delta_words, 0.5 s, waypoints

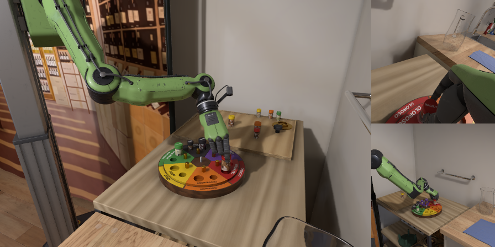R 113 357 603, 25 97 -1, 2 -1 -100, 14, tips 16 26 124, 15 64 125, 7 45 63, -11 43 56. Base. Camera 444, -1 38 92, 100 2 0

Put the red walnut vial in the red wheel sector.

R down 4 near 1 tipaway 1 cw 1 close 14t501510498i501490497m500500500r500500500 B500500500
